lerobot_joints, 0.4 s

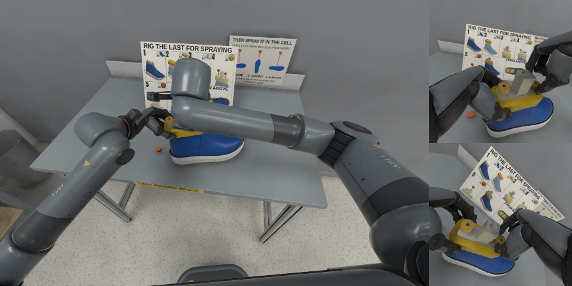R joints 60 31 -59 113 32 -101 82, 552 25 203, 1 0 -100, 100 -8 1, 5, tips 14 31 123, 25 61 124, 6 45 64, -14 43 56. L joints 8 43 -21 130 37 -57 71, 544 106 167, 10 -70 -71, -99 -14 0, 52, tips 17 -12 124, 27 -79 125, 6 -80 125, -15 -73 121. Torso joints 725. Base. Head -4 51. Camera 126 -5 594, 63 -4 -78, -7 -100 0
{"right_j1.pos": 60.3, "right_j2.pos": 31.1, "right_j3.pos": -58.5, "right_j4.pos": 112.9, "right_j5.pos": 32.5, "right_j6.pos": -101.0, "right_j7.pos": 81.8, "right_grip.pos": 5, "right_thumb_x.pos": 14.0, "right_thumb_y.pos": 31.4, "right_thumb_z.pos": 122.6, "right_index_x.pos": 24.8, "right_index_y.pos": 60.9, "right_index_z.pos": 123.5, "right_middle_x.pos": 5.6, "right_middle_y.pos": 45.1, "right_middle_z.pos": 63.5, "right_ring_x.pos": -13.6, "right_ring_y.pos": 42.9, "right_ring_z.pos": 56.0, "left_j1.pos": 8.1, "left_j2.pos": 43.0, "left_j3.pos": -21.2, "left_j4.pos": 129.6, "left_j5.pos": 36.6, "left_j6.pos": -57.1, "left_j7.pos": 70.8, "left_grip.pos": 54, "left_thumb_x.pos": 16.7, "left_thumb_y.pos": -11.7, "left_thumb_z.pos": 123.6, "left_index_x.pos": 26.5, "left_index_y.pos": -79.4, "left_index_z.pos": 124.6, "left_middle_x.pos": 5.6, "left_middle_y.pos": -80.0, "left_middle_z.pos": 125.0, "left_ring_x.pos": -14.9, "left_ring_y.pos": -72.6, "left_ring_z.pos": 121.3, "t1.pos": 725.3, "forward.pos": 0.0, "left.pos": 0.0, "turn_left.pos": 0.0, "pan.pos": -4.1, "tilt.pos": 51.1}

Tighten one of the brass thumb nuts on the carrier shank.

{"right_j1.pos": 61.2, "right_j2.pos": 27.2, "right_j3.pos": -58.9, "right_j4.pos": 109.9, "right_j5.pos": 30.4, "right_j6.pos": -108.8, "right_j7.pos": 90.7, "right_grip.pos": 0, "right_thumb_x.pos": 24.8, "right_thumb_y.pos": 59.5, "right_thumb_z.pos": 111.4, "right_index_x.pos": 22.6, "right_index_y.pos": 33.8, "right_index_z.pos": 110.9, "right_middle_x.pos": 5.6, "right_middle_y.pos": 45.2, "right_middle_z.pos": 63.5, "right_ring_x.pos": -13.5, "right_ring_y.pos": 43.0, "right_ring_z.pos": 55.9, "left_j1.pos": 8.0, "left_j2.pos": 42.9, "left_j3.pos": -21.2, "left_j4.pos": 129.9, "left_j5.pos": 36.3, "left_j6.pos": -57.2, "left_j7.pos": 70.9, "left_grip.pos": 38, "left_thumb_x.pos": 20.4, "left_thumb_y.pos": -51.6, "left_thumb_z.pos": 112.6, "left_index_x.pos": 24.6, "left_index_y.pos": -53.8, "left_index_z.pos": 118.7, "left_middle_x.pos": 5.6, "left_middle_y.pos": -65.3, "left_middle_z.pos": 120.7, "left_ring_x.pos": -15.1, "left_ring_y.pos": -72.2, "left_ring_z.pos": 121.0, "t1.pos": 725.3, "forward.pos": 0.0, "left.pos": 0.0, "turn_left.pos": 0.0, "pan.pos": -3.9, "tilt.pos": 51.0}
